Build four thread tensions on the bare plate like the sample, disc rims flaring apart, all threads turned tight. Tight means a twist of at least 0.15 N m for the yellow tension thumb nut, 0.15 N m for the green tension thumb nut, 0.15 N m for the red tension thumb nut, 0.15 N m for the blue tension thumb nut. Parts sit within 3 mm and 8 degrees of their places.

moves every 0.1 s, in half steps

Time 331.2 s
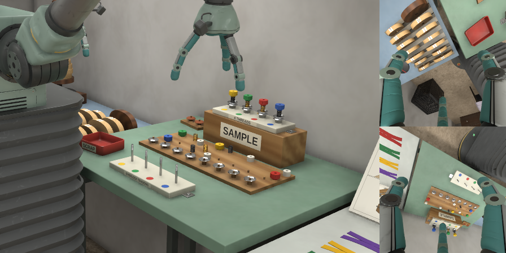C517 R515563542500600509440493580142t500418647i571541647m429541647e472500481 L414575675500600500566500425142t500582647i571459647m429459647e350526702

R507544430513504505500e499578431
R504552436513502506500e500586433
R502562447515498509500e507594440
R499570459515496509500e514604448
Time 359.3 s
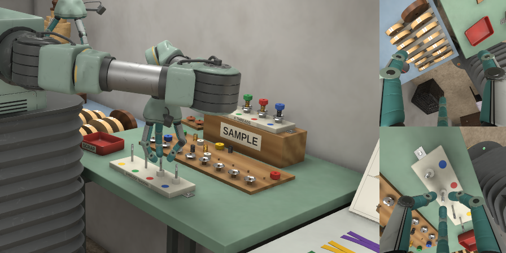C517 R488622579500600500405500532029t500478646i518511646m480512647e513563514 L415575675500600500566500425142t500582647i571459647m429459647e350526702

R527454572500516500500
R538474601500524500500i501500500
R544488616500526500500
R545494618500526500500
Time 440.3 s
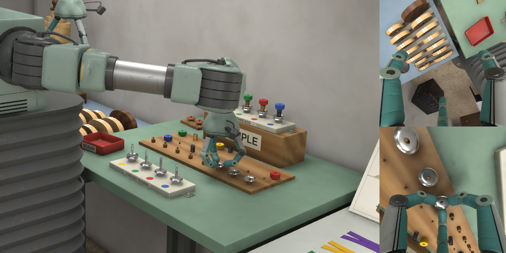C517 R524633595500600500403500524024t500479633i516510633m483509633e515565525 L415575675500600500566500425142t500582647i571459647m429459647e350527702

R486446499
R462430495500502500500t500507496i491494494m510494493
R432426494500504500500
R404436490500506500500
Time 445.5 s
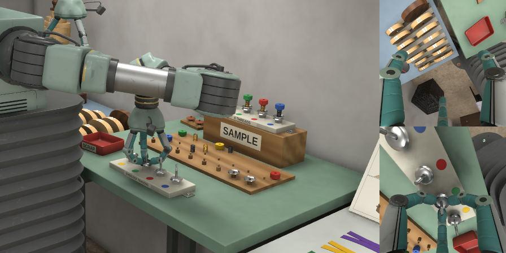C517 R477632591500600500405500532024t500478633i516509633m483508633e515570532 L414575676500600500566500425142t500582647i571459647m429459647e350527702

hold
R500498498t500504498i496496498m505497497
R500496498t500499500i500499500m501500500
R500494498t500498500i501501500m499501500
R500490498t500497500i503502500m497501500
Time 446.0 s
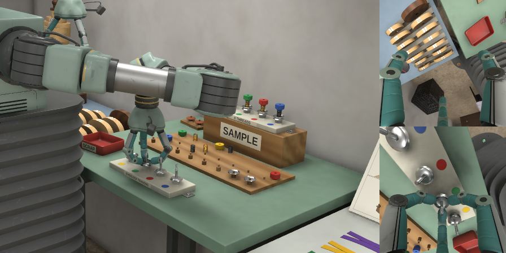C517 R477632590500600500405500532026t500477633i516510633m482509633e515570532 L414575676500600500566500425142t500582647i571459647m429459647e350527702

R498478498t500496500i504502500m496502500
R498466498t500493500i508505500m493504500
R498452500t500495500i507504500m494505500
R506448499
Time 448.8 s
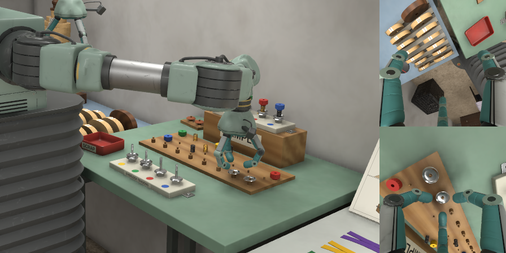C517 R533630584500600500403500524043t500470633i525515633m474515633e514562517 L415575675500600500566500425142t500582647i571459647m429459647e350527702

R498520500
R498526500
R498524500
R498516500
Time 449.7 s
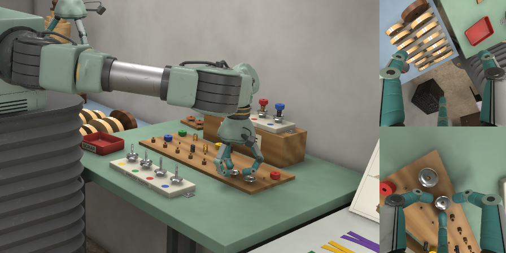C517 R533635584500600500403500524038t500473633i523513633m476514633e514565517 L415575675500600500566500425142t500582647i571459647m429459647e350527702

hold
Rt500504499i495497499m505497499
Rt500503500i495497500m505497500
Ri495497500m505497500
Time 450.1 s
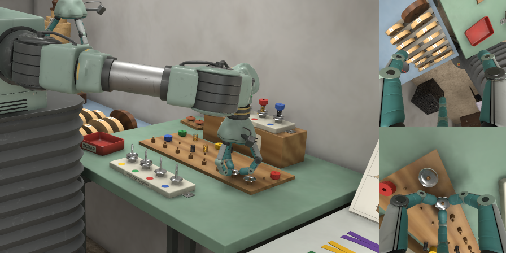C517 R533635584500600500403500524026t500478633i518510633m482510633e514565517 L415575675500600500566500425142t500582647i571459647m429459647e350527702

Rt500503500i495497500m505498500
Rt500500499i497498498m503498498
R498498498t500502498i495498496m504498496
R498494498
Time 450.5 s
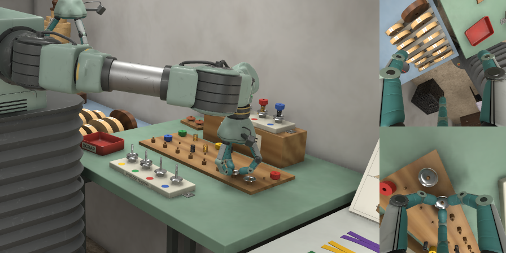C517 R533634584500600500403500524024t500479632i516509633m483510632e514565517 L415575675500600500566500425142t500582647i571459647m429459647e350527702

R498484498t500502498i496498497m504498497
R498468500t500503498i496497497m505497497
R494454499i495497497m506497497e502470500
R474436497t500504498i494496496m507497496e501464496
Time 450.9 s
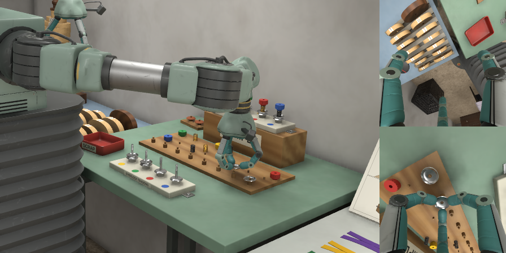C517 R533630584500600500403500524024t500479632i516509632m483509632e514563517 L415575675500600500566500425142t500582647i571459647m429459647e350527702

R446424494500502500500m507496496
R416428493500504500500t500505497i493495495m508496495
R396444489500506500500
R382464488500506500500
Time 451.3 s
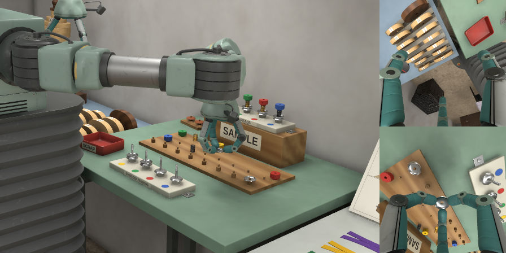C517 R520619583501600500404500526024t500479632i516509632m483509632e513557513 L414575675500600500566500425142t500582647i571459647m429459647e350527702

R376478487500506500500
R374488487500506502500
R372496487500506502500
R374508487500506502500
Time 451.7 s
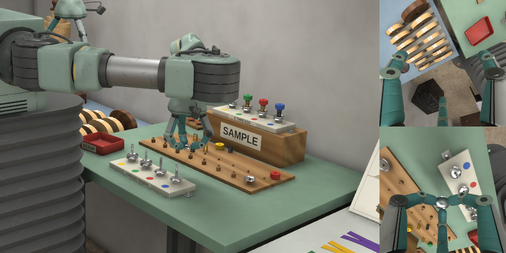C517 R500618581501600500405500530024t500479632i516509632m483509632e513558511 L415575675500600500566500425142t500582647i571459647m429459647e350527702

R384520487500506502500
R417526489
R454524494
R482516499
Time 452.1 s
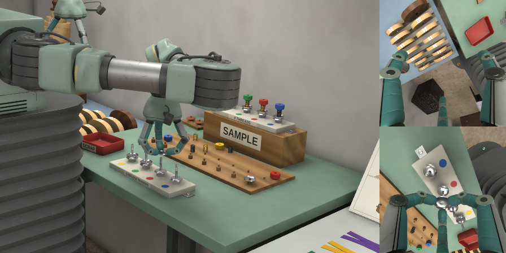C517 R487622579500600500405500532024t500479632i516509632m483509632e514561514 L414575675500600500566500425142t500582647i571459647m429459647e350527702

hold
hold
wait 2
R498498498
R498500498
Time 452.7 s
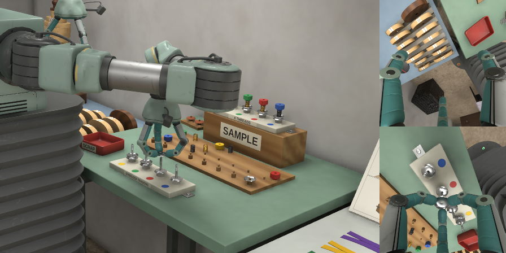C517 R487623579500600500405500532024t500479632i516509632m483509632e514562515 L415575675500600500566500425142t500582647i571459647m429459647e350527702

R498506498
R498510498
R498510498
Ri494494495m508495495
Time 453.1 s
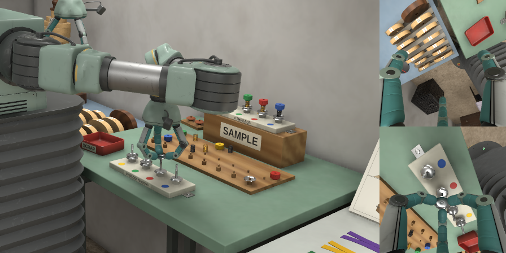C517 R487624579500600500405500532024t500479632i516509632m483509632e514563514 L415575675500600500566500425142t500582647i571459647m429459647e350527702

hold
hold
hold
R497508504487500495500
R497516506475500493500
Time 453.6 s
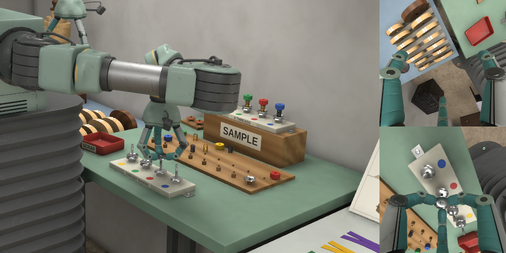C517 R487625579500600499405500532024t500478632i516509632m483509632e514563515 L414575675500600500566500425142t500582647i571459647m429459647e350527702

R497518508477500494500
R497512504
R498506498
R499504494498500500500
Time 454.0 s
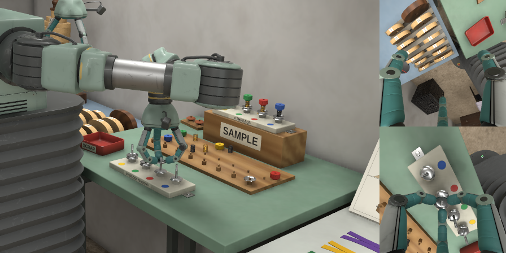C517 R487628580503599489405506532024t500478632i517508632m483509632e515563523 L415575676500600500566500425142t500582647i571459647m429459647e350527702

hold
R498502498
hold
hold
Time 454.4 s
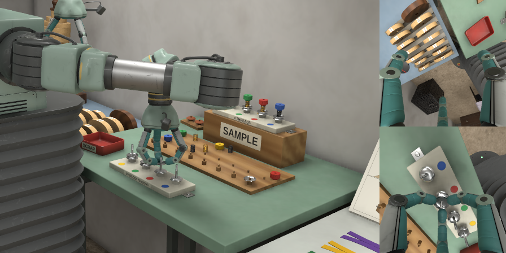C517 R487628579503599488405506531024t500478632i517508632m483509632e515564523 L414575676500600500566500425142t500582647i571459647m429459647e350527702

Rm507496496
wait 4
R500498498
hold
hold
hold
R499508496514500503500t500507496i494495496m506495496
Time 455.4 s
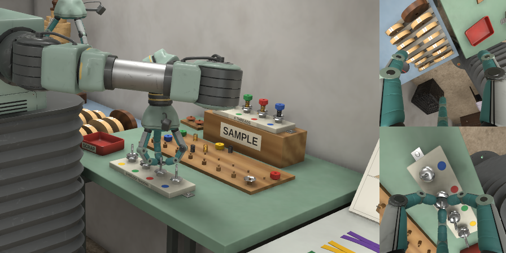C517 R487628579503599488405506531024t500478632i517508632m483509632e515564523 L414575676500600500566500425142t500582647i571459647m429459647e350527702

R499516494526500505500
R499520494524500504500
R499516494
R499510496506500501500
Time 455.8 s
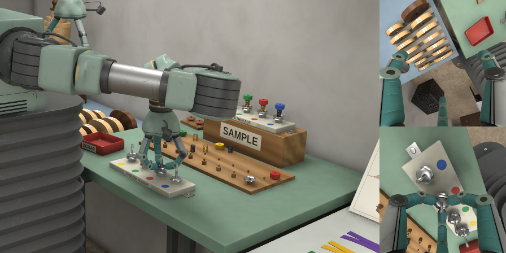C517 R487631579500600499405501532024t500478632i516508632m482509632e514567515 L414575675500600500566500425142t500582647i571459647m429459647e350527702

hold
hold
hold
hold
R498496498t500503498i497498498m504497497
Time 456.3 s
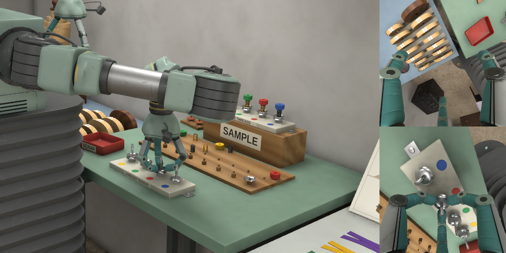C517 R487632579500600500405500532024t500479632i516508632m482508632e513567514 L414575676500600500566500425142t500582647i571459647m429459647e350527702

Rt500499500i500499500m501500500
R498492498t500498500i501501500m499501500
R498488500t500497500i503502500m498502500
R498478500t500496500i504503500m496502500
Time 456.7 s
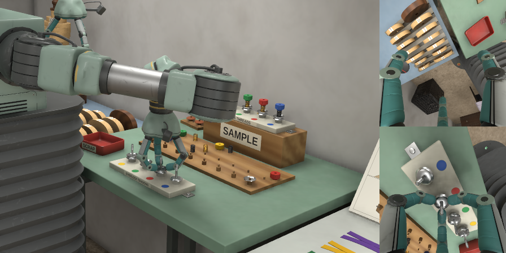C517 R487631579500600500405500532028t500476632i518509632m480510633e513567514 L415575675500600500566500425142t500582647i571459647m429459647e350527702

R498466500t500494500i508505500m493504500
R498454500m495504500
R506446499t500497501i505504501e503464496
R542452495m499502500
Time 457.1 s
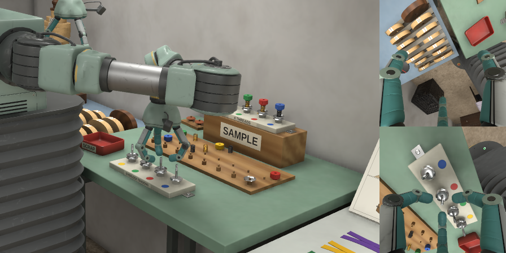C517 R488624579500600500405500532042t500471632i525514632m475514633e514564514 L415575675500600500566500425142t500582647i571459647m429459647e350527702

R583462491
R616478487
R633488484
R637498483
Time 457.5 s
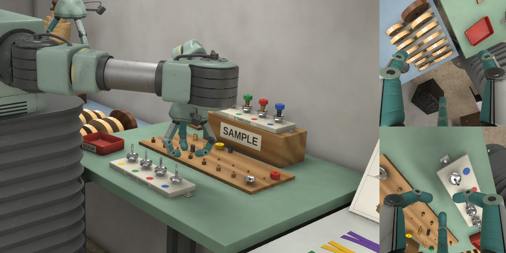C517 R506621577500600500405500532043t500470633i525515633m474514633e512559508 L415575675500600500566500425142t500582647i571459647m429459647e350527702

R639504483
R639508483
R637514483
R631526484
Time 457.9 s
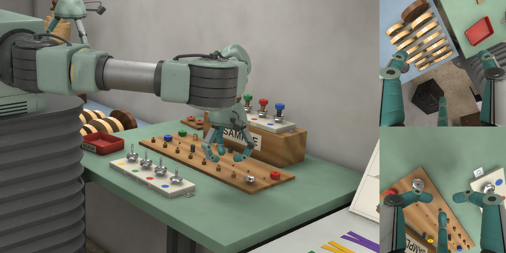C517 R529623575499600500405499532043t500470633i526515633m474514633e512559506 L415575675500600500566500425142t500582647i571459647m429459647e350527702

R621538486
R583538489
R544532494
R513518498
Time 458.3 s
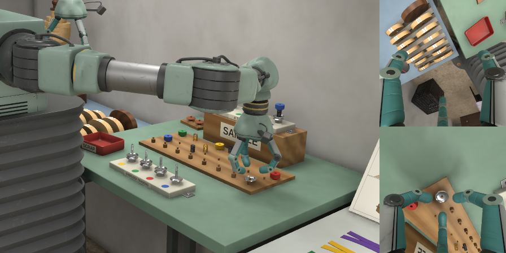C517 R543629573499600500405499532043t500470633i526515633m474514633e513561510 L415575675500600500566500425142t500582647i571459647m429459647e350527702

hold
hold
hold
hold
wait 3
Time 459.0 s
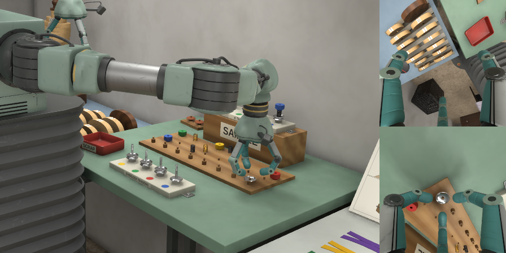C517 R543630574500600500405500532043t500470633i526515633m474514633e513562510 L415575675500600500566500425142t500582647i571459647m429459647e350527702

R498496502
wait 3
R498508500
R496520499
R496526499
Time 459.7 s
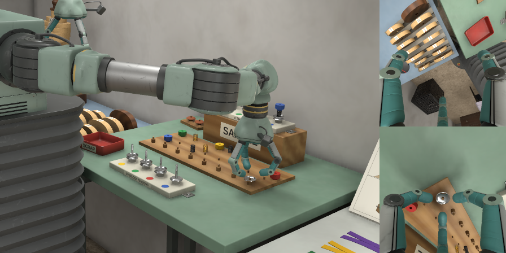C517 R542631574500600500405500532043t500470633i526515633m474514633e513563510 L415575675500600500566500425142t500582647i571459647m429459647e350527702

R498524500
R498516500
hold
R498500500
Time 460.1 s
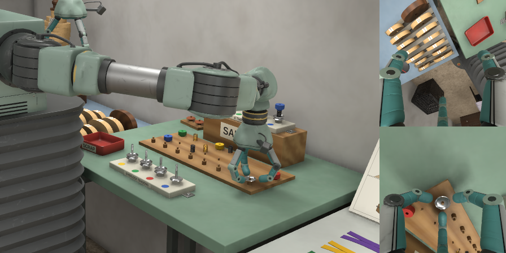C517 R542635574500600500405500532043t500470633i526515633m474514633e513564511 L415575675500600500566500425142t500582647i571459647m429459647e350527702

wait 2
Rt500507500i495498500m505498500
hold
Ri495497500
Rt500503500i496497500m504497500
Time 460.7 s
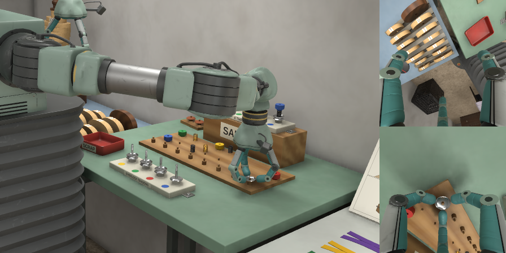C517 R543635574500600500405500532033t500477633i522513633m478513633e513564511 L415575675500600500566500425142t500582647i571459647m429459647e350527702

Rt500502500i496497500m504497500
Rt500503500i495497500m504497500
Rt500503500i495497500m505498500
Rt500500499i497499498m503499498
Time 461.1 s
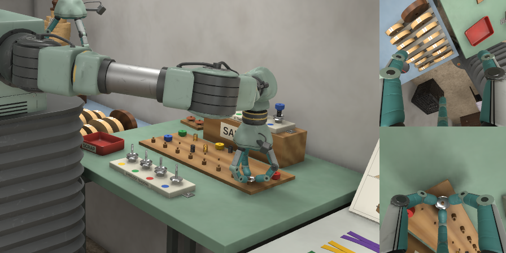C517 R542634574500600500405500532026t500479633i518510634m482510633e513564511 L415575675500600500566500425142t500582647i571459647m429459647e350527702

Rt500502497i495497496m505498496
hold
R498494500m504498497
R498488500m505497497
